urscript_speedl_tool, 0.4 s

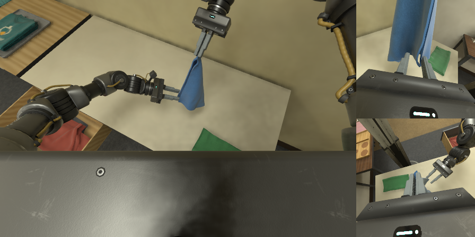R 71 387 419, -38 67 -64, -85 1 52, 4. L -6 629 407, 95 31 -6, -6 0 -100, 32. Base. Head 0 66. Camera 996, 0 91 41, 100 0 0

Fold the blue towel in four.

speedl(in_tool([0.000, 0.000, 0.000, 0.00, 0.00, 0.00]), a=5) # right
rq_move(239) # right
speedl(in_tool([-0.001, -0.025, 0.002, 0.00, 0.00, 0.00]), a=5) # left
rq_move(182) # left
set_base([0.000, 0.000, 0.000])
set_head([0.00, 0.00])
